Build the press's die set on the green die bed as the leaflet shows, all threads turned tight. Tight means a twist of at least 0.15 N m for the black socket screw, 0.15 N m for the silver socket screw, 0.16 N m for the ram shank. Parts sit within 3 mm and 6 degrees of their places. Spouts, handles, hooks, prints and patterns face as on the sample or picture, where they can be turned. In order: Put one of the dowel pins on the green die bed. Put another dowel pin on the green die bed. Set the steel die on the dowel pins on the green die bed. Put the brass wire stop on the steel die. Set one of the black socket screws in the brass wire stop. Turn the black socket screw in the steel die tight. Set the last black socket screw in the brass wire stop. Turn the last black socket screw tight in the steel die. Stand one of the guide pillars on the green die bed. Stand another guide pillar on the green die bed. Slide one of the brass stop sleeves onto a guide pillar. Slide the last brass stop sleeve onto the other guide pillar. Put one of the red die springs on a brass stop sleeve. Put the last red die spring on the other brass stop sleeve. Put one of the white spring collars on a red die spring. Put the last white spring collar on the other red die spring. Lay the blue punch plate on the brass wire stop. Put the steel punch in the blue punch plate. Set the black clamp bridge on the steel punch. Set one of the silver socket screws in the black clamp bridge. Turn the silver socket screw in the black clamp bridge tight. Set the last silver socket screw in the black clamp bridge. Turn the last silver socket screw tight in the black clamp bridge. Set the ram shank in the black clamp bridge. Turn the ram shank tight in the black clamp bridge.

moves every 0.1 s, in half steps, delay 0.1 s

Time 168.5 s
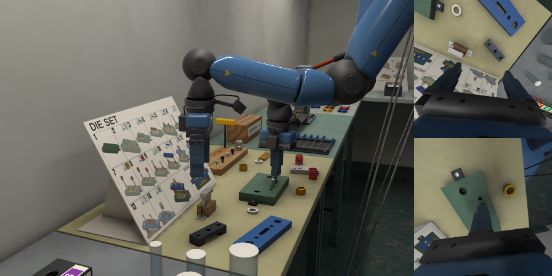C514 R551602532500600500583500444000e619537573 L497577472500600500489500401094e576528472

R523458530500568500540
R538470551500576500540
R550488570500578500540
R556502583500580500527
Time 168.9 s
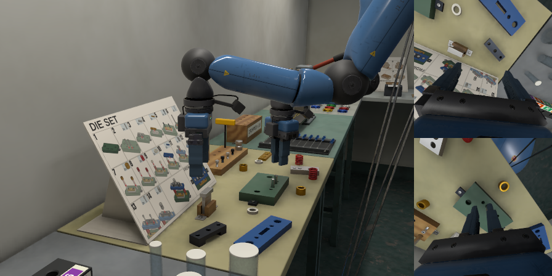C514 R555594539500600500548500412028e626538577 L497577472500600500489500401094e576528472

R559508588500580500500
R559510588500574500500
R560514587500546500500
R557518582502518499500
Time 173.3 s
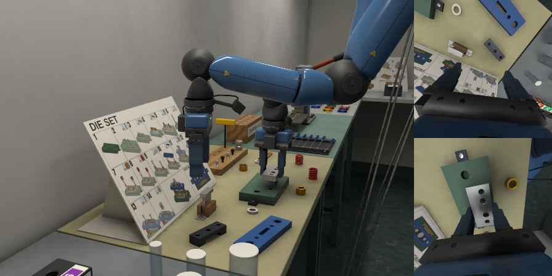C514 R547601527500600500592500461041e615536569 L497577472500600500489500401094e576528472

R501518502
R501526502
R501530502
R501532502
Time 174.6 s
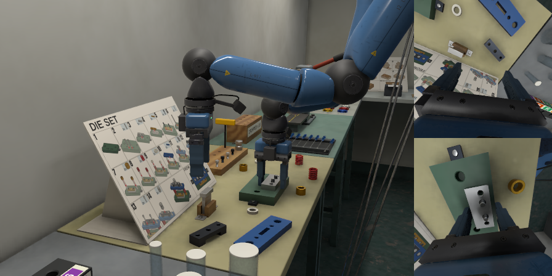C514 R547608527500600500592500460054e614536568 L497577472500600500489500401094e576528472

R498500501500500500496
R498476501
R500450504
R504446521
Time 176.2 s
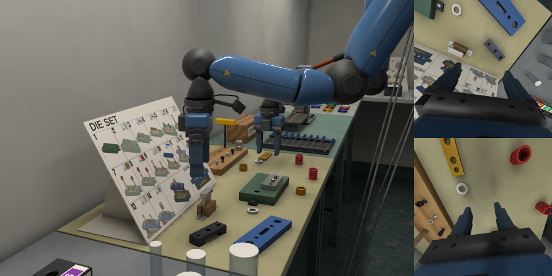C514 R553602589500600499591500459050e632538579 L497577472500600500489500401094e576528472

R508514612
R509514602
R508516586502502499500
R503518559
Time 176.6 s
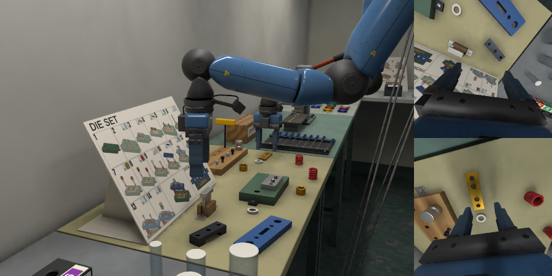C514 R555605612500600499591500459050e629538580 L497577472500600500489500401094e576528472

R500520531
R500512512
hold
R500500500
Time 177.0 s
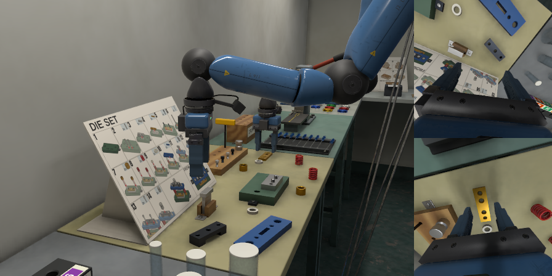C514 R555609619500600500591500458050e626538582 L497577472500600500489500401094e576528472

hold
R500502500
R500512500
R500524500
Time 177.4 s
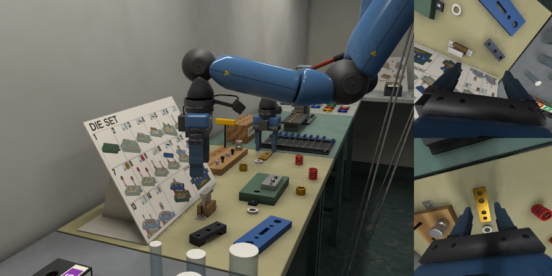C514 R555609619500600500591500458050e626538582 L497577472500600500489500401094e576528472

R500526500
R500520500500500500460
R500510500500500500460
R500502500500500500460
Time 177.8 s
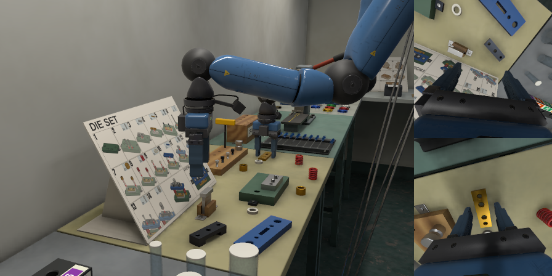C514 R555614619500600500591500458049e625538583 L497577472500600500489500401094e576528472

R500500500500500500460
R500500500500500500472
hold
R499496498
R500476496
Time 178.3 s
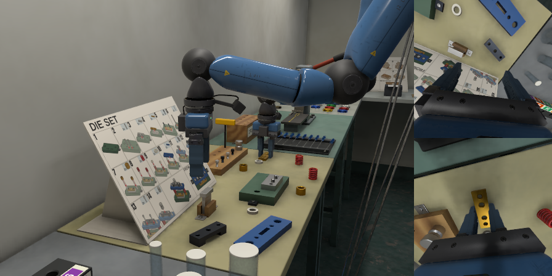C514 R555614619500600500591500458028e624538583 L497577472500600500489500401094e576528472

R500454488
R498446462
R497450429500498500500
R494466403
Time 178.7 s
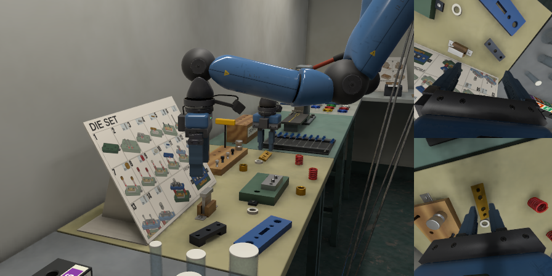C514 R555605612500600500591500458024e627538581 L497577472500600500489500401094e576528472

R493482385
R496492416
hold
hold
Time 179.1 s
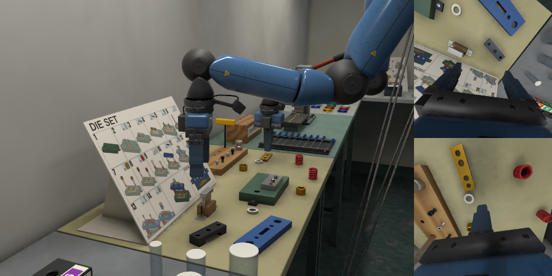C514 R554601593500600501591500459000e632538579 L497577472500600500489500401094e576528472

hold
R504504521500498500540
R505508544500496500540
R505512562498496501540
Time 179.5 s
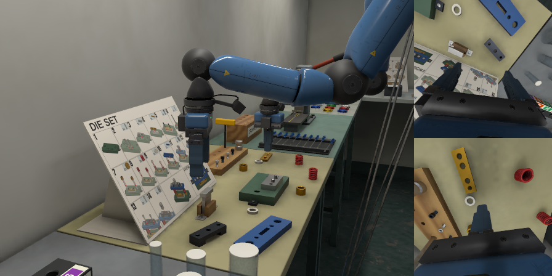C514 R554602597500600500592500460000e632538579 L497577472500600500489500401094e576528472

R505516574500496500540
R507520573500496500540
R505520562500496500534
R503520540502496499500
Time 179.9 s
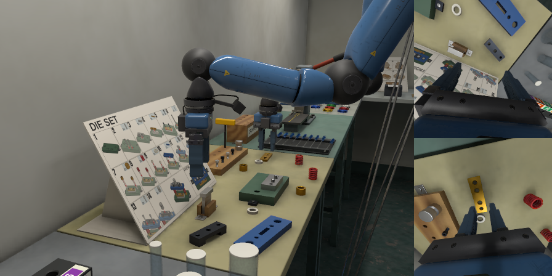C514 R555606612500600499593500463038e629538581 L497577472500600500489500401094e576528472

R503518520
R501510506
hold
hold
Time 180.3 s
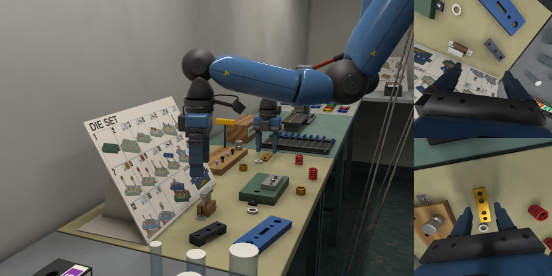C514 R556609616500600500593499464050e626538582 L497577472500600500489500401094e576528472

hold
R498512501
R497524499501498502500
R499524498
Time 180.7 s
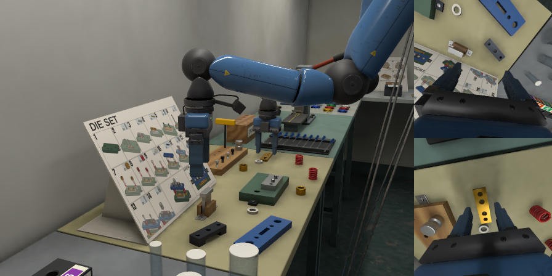C514 R555611616500600500593500464050e626538582 L497577472500600500489500401094e576528472

R502520499500500500460
R502512499500500500460
R500502500500500500460
R500500500500500500460
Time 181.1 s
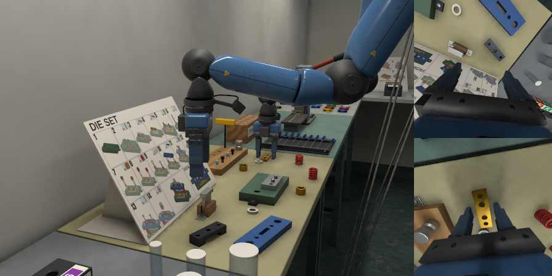C514 R555614616500600500594500465040e626538582 L497577472500600500489500401094e576528472

R500500500500500500467
hold
R502496499
R502474499
R500450493
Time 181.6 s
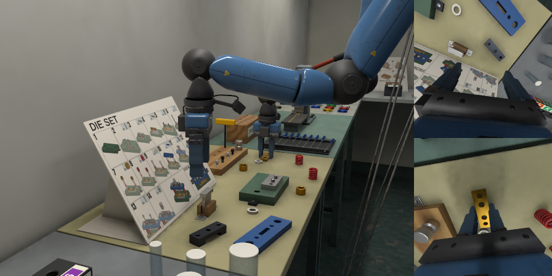C514 R555614616500600500594500465028e626538582 L497577472500600500489500401094e576528472

R498434473500502500500
R496430451
R496450420
R494474394
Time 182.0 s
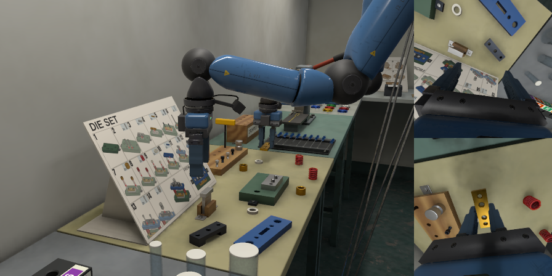C514 R555601610500600501593500464028e629538580 L497577472500600500489500401094e576528472

R491486381498502501500
R490492377
R492494376
R492496376
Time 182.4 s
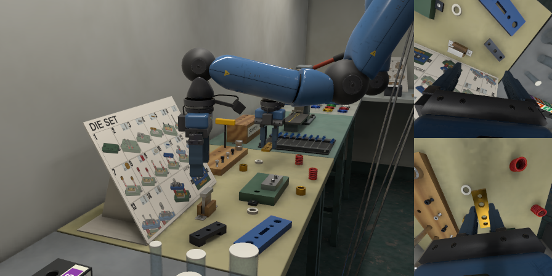C514 R553597585499600501593501463028e633538579 L497577472500600500489500401094e576528472

R492494376497502499500
R492494376
R490494377
R490496377
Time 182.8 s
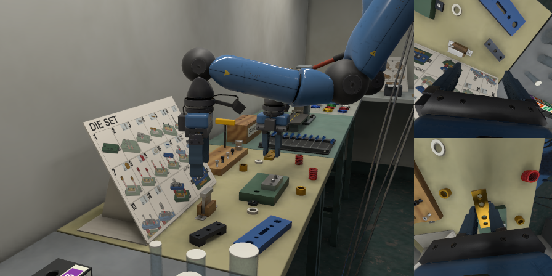C514 R552596558500600500593501462028e629538579 L497577472500600500489500401094e576528472

R491500386499502498500
R492508399
R494520433498502501500
R496528467
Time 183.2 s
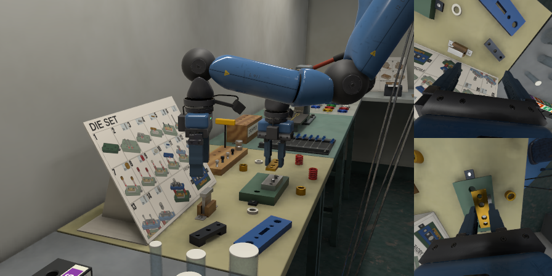C514 R550596533500600501592500462028e619537572 L497577472500600500489500401094e576528472

R498518489
R499504498
hold
hold
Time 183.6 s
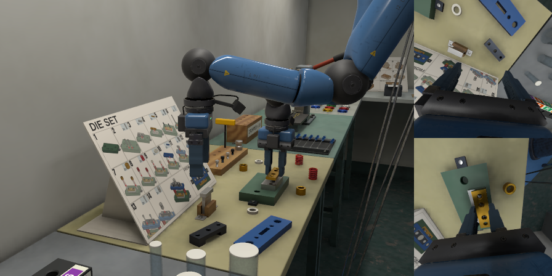C514 R549600529500600500592500461028e617537571 L497577472500600500489500401094e576528472

R499500498
R499504498
R500508500
R500512500
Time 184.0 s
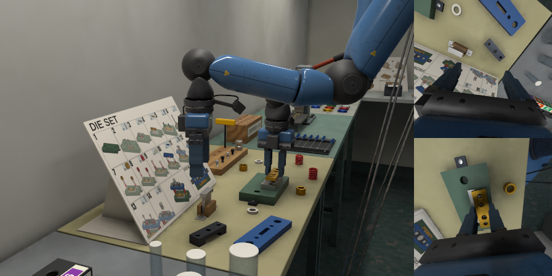C514 R549601528500600500592500461028e617537571 L497577472500600500489500401094e576528472

R500518500
R501522502
R501524502
hold
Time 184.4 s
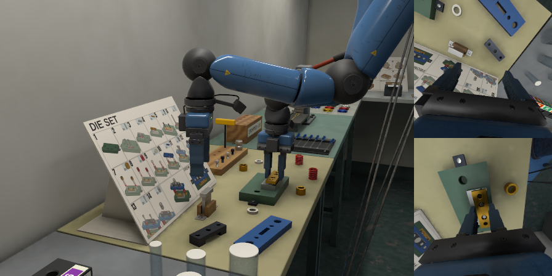C514 R549604528500600500592500461028e617537570 L497577472500600500489500401094e576528472

hold
R501510502500500500514
hold
hold
hold
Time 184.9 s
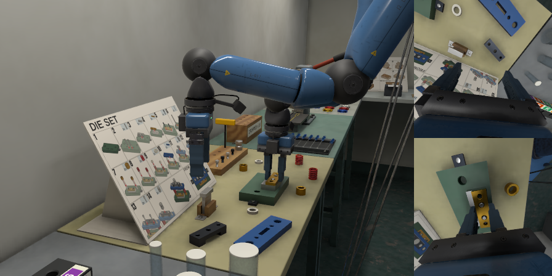C514 R549604528500600500592500461028e617537570 L497577472500600500489500401094e576528472

hold
hold
R499494503499496498487
R498468504499486498500
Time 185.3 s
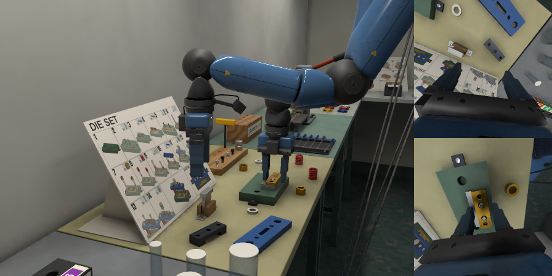C514 R549604528499600500592501461041e617537570 L497577472500600500489500401094e576528472

R489450513500474500500
R480452533500460500500
R468466555500452500500
R454484578500448500500
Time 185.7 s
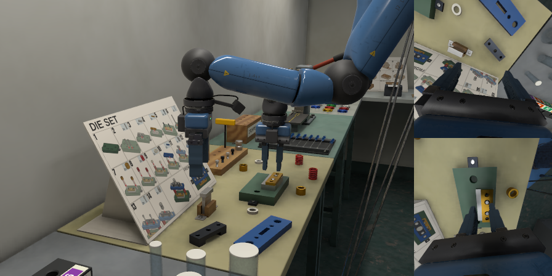C514 R547596532500600500598500480028e617537571 L497577472500600500489500401094e576528472

R445498590500448500500
R441506595503448501500
R441508595503448501500
R441506595501448502500
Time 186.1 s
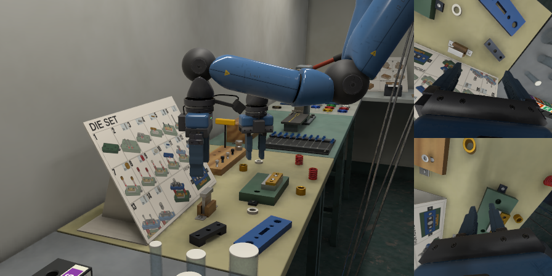C514 R535595551500600500598500519028e612536574 L497577472500600500489500401094e576528472

R441506595501450502500
R441506595501450502500
R447508589500448500500
R452510579502448499500
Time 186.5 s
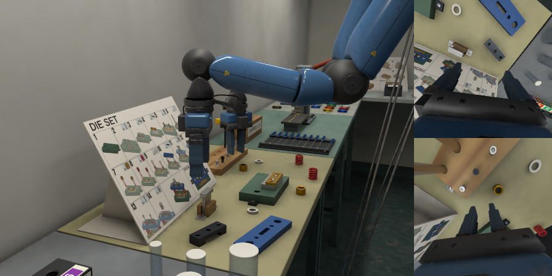C514 R522596572500600499583500555028e602533578 L497577472500600500489500401094e576528472

R463512558503454501500
R479516534501462502500
R492514514501474502500
R498506504501488502500
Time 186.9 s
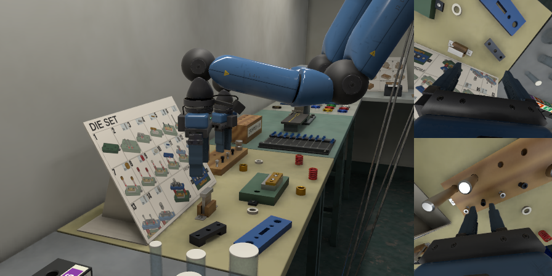C514 R514599585501600500559500581028e593530581 L497577472500600500489500401094e576528472

hold
hold
hold
R500512500
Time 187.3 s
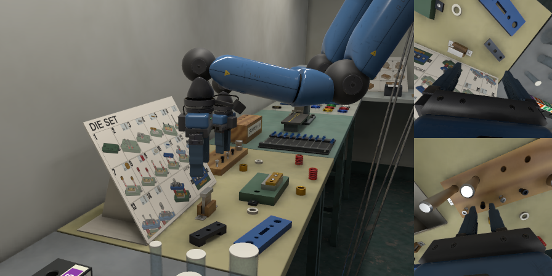C514 R514600586500600500555500584028e593530582 L497577472500600500489500401094e576528472

R500524500
R502526499
R502520499500500500472
R502512499
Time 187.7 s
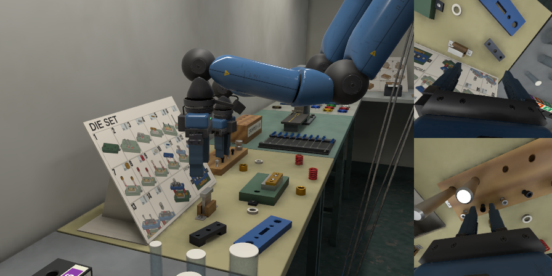C514 R514604586500600500555500584028e592529582 L497577472500600500489500401094e576528472

hold
R500500500
hold
hold
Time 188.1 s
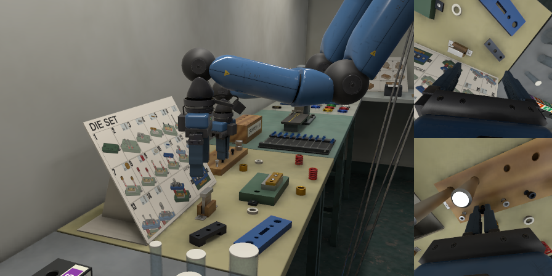C514 R514606586500600500555500584012e592529582 L497577472500600500489500401094e576528472

R500496500
R500478500
R502462496500498500500
R510454482500484500500
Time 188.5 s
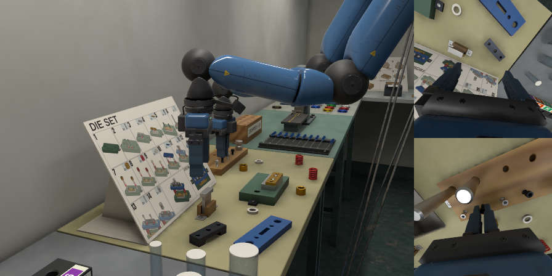C514 R514603586500600500555500584012e592529582 L497577472500600500489500401094e576528472

R519456462500470500500
R532466434500464500500
R546476406499462498500
R555484394499462498500
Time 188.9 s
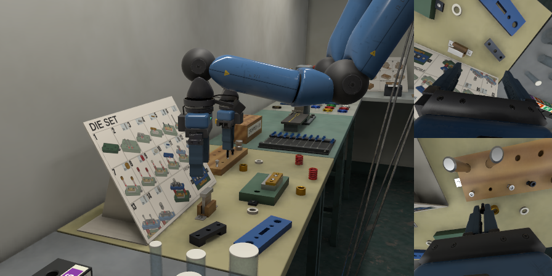C514 R519594574500600500534500594012e598532579 L497577472500600500489500401094e576528472

R557486390500462500500
R556488388500462500500
R554488389499462498500
R554488389499462498500
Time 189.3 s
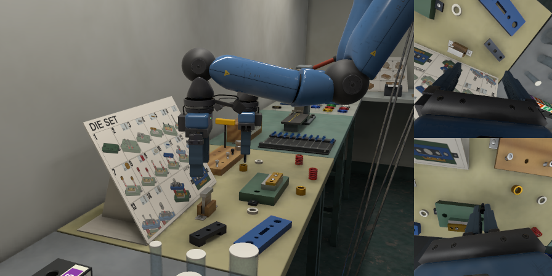C514 R532591550500600501505499600012e608535573 L497577472500600500489500401094e576528472

R554490389497464499500
R549496400497464499500
R543504413499462498500
R527518441500466500500
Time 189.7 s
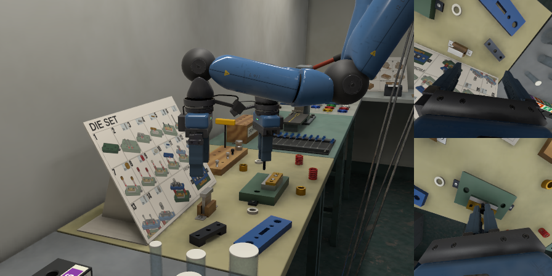C514 R543590527500600500476500597011e612535568 L497577472500600500489500401094e576528472

R515526470500472500500
R505518490497484499500
hold
R498500501500500500500
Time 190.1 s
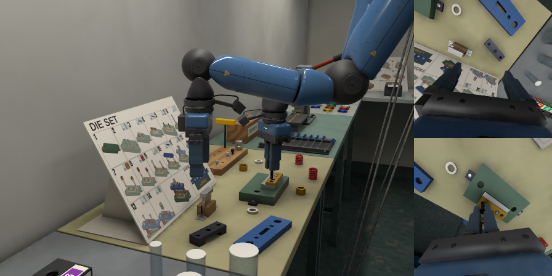C514 R546594521500600500460500592011e612535566 L497577472500600500489500401094e576528472

R500500500
hold
hold
R500502500
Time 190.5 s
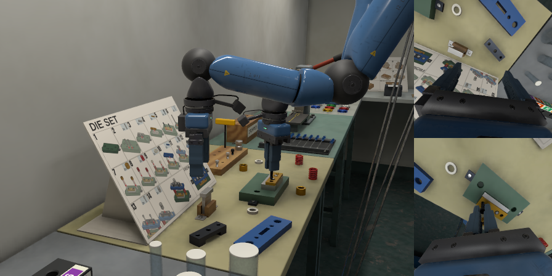C514 R546594521500600500460500592011e612535566 L497577472500600500489500401094e576528472

R498508501
R498512501
R500518500
R500522500
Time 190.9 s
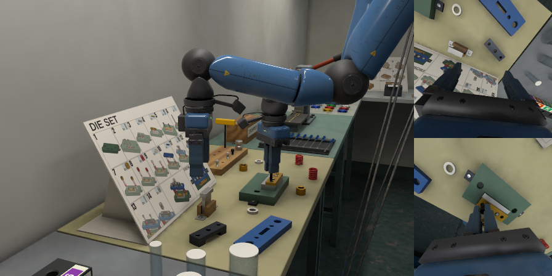C514 R546596521500600500460500592011e612535566 L497577472500600500489500401094e576528472

R501526502
R500524500
R500514500
hold
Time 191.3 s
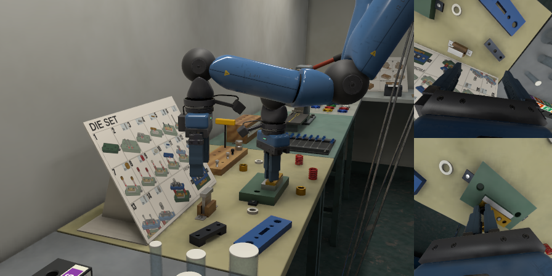C514 R546601521501600500460501592012e611535566 L497577472500600500489500401094e576528472

R500502500
hold
R500502500500508500500
R500502500500546500500
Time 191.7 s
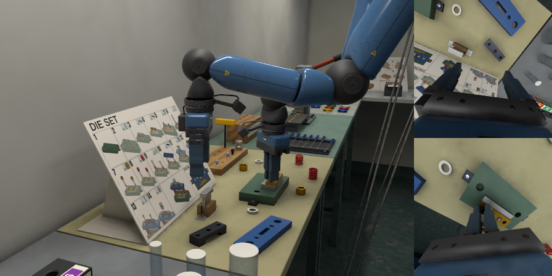C514 R546601521500600500461500592011e611535566 L497577472500600500489500401094e576528472

R500502500501588502500
R500502500500606500500
R500502500500610500500
R500502500500612500500
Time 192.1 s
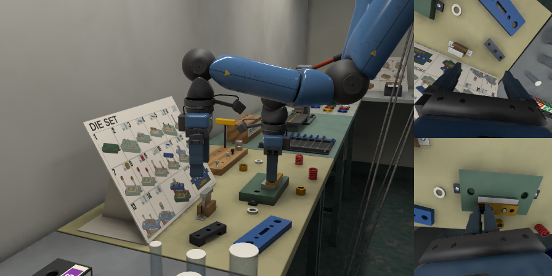C514 R546601521500600500525500597011e612535566 L497577472500600500489500401094e576528472

R500502500500612500500
R498502501500612500500
R500502500500610500500
R500502500500610500500
